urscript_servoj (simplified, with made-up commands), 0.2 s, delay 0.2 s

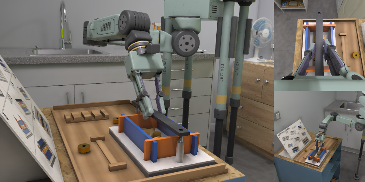R joints 49 94 -82 114 -89 60 10, 747 184 903, 32 49 -81, 84 -55 -1, 24. Torso joints 617. Base. Camera 1311 523 1095, -80 -56 -22, -57 82 2
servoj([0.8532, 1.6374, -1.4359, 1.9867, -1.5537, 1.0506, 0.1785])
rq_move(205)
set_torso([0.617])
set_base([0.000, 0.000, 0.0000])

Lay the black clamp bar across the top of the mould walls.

servoj([0.8537, 1.6206, -1.4678, 1.9942, -1.5868, 1.0316, 0.1732])
rq_move(228)
set_base([0.000, 0.000, -0.0002])
